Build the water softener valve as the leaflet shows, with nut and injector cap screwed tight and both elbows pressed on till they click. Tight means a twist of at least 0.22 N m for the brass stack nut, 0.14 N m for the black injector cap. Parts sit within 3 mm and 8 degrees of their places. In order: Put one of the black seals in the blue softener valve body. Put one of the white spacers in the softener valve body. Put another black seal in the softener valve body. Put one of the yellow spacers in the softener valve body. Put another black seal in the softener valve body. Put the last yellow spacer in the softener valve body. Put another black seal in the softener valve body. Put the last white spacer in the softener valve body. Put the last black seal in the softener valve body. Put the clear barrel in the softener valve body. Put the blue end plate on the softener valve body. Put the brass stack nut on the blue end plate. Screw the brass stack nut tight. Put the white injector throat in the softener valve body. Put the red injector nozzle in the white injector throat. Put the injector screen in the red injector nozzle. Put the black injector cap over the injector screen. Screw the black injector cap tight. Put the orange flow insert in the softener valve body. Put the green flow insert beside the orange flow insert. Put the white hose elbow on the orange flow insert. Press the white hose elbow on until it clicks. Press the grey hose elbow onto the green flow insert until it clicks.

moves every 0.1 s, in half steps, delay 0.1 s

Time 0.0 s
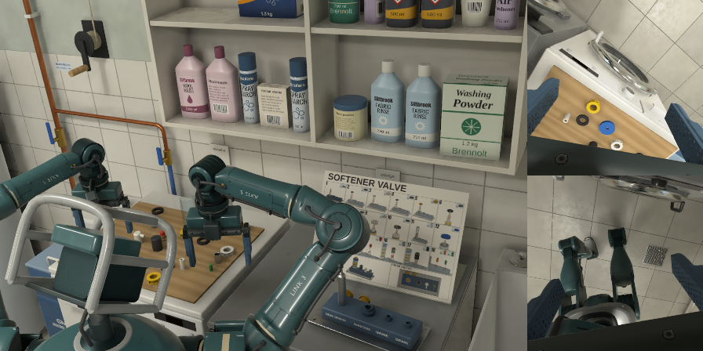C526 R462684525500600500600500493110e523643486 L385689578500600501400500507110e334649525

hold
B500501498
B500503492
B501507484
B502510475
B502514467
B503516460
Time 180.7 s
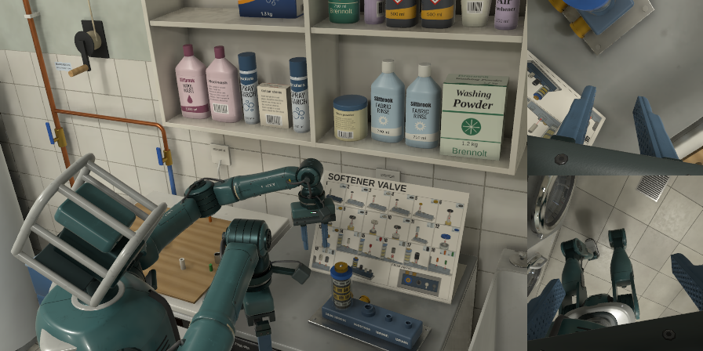C526 R482684462500600500520500402110e460643393 L514724598502600495401502490040e443689610

L404518559492464501500
L403520555493464498500
L400522554493464498500
L399524550491464499500
L400526546491464499500
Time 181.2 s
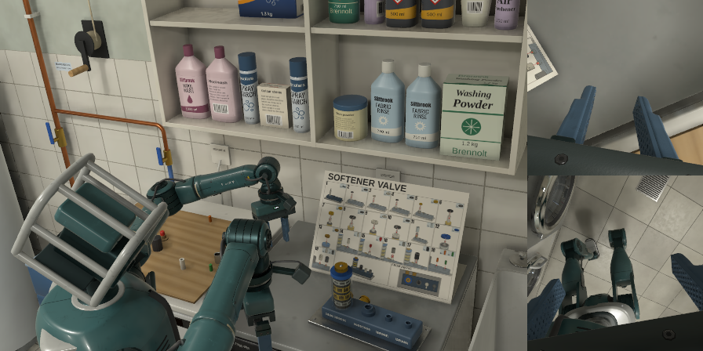C526 R482684462500600500520500402110e460643393 L488729614507599490409502459040e415694623

L400526546492464496500
L399528544494464496500
L396528543494464496500
L398530540492464496500
L398530540494464496500e387496468
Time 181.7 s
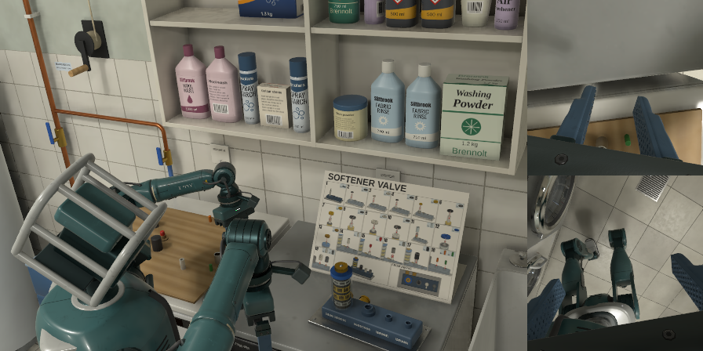C526 R482684462500600500520500402110e460643393 L462737625514598487427501431040e383694623

L397532538494464494500e390502458
L396532536495464493500
L398534536495464493500
L400534535496464495500
L407534531496466495500
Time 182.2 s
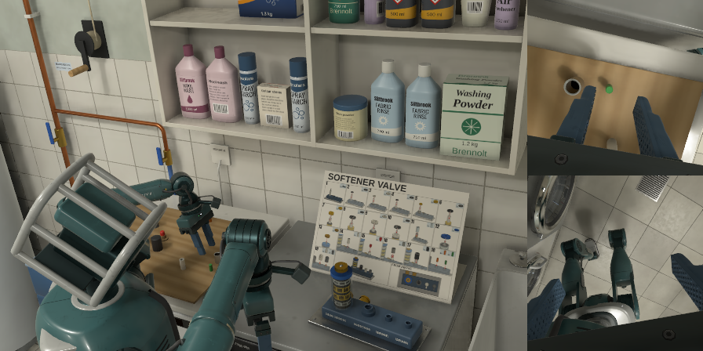C526 R482684462500600500520500402110e460643393 L435745635524596488453501412040e356693611

L416532527498470494500e439504447
L433528521498478494500e456508458
L451524517499484496500e468510469
L474514509500490500500
L491506503
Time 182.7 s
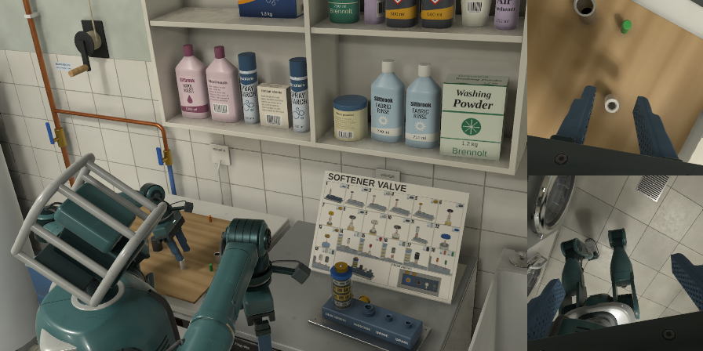C526 R482684462500600500520500402110e460643393 L417753640531595492473501404040e342694600

hold
L500500500
L500502500
L500510500
L500520500
L500526500499502498500
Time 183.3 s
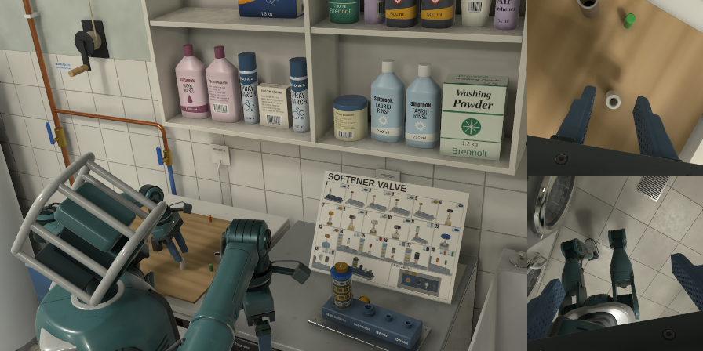C526 R482684462500600500520500402110e460643392 L417754641530595493474501403040e341694599

L500524500
L500514500500500500500
hold
hold
L500500500500500500470
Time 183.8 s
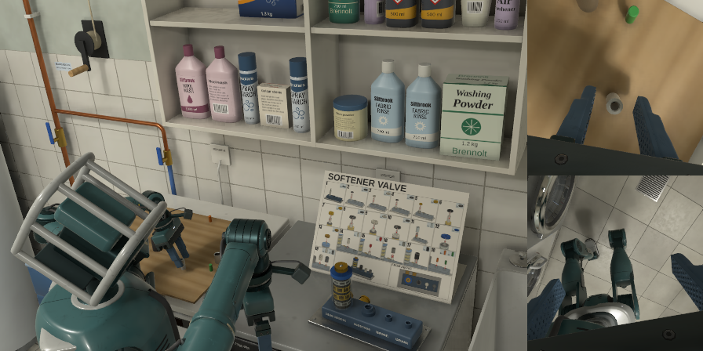C526 R482684462500600500520500402110e460643392 L417758641530595492474501404040e341694599

hold
hold
hold
hold
hold
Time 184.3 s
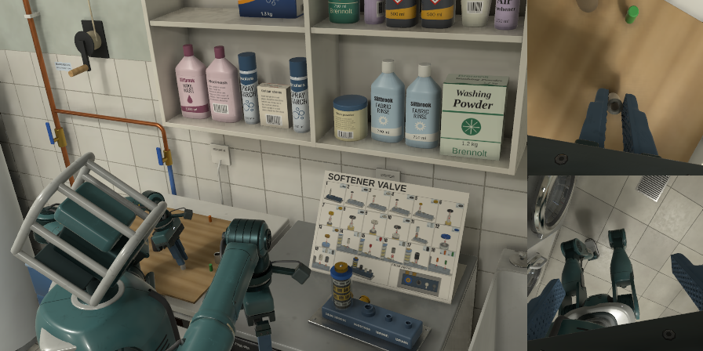C526 R482684462500600500520500402110e460643392 L417758641530595492474501404015e341694599

hold
L500500500500500500495
L500500500500500500504
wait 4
L506476494500498500500
L517452483500494500500
L539448461500486500500e503492501
L562458440500478500500e506492506
L577466429500474500500e517490517
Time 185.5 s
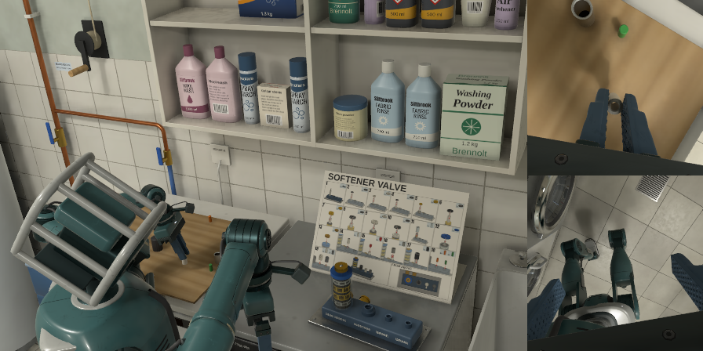C526 R482684462500600500520500402110e460643393 L421751637531595494478501402015e341693599

L580470427500472500500e529490528
L580472427499472498500e538492535
L580474425497472499500e551496543
L582474427497470499500e565500551
L580476427500470500500e581504556
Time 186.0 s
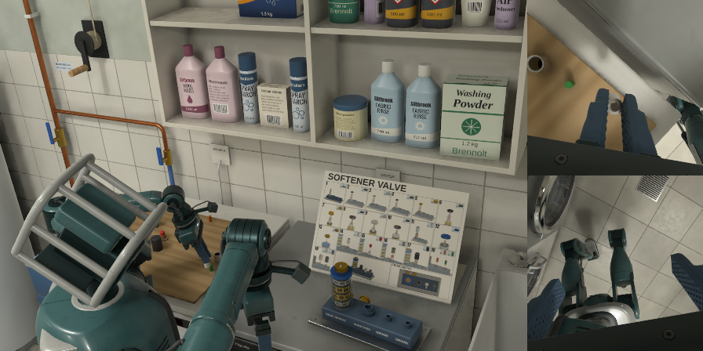C526 R482684462500600500520500402110e460643393 L441743618532595502503501400015e349690607

L581476429500470500500e599510559
L583478428500470500500
L584480430499470498500
L585480428499470498500
L586480430497470499500
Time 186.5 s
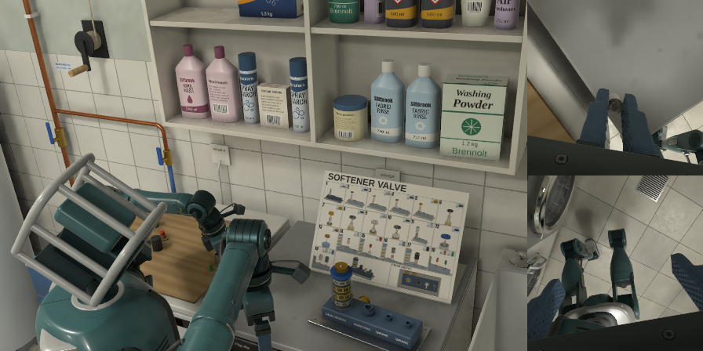C526 R482684462500600500520500402110e460643393 L463737600530595510529501404015e376693621

L586482432498470501500
L586484432500470500500
L588484431500470500500
L589484433500470500500e644498464
L592486436500470500500
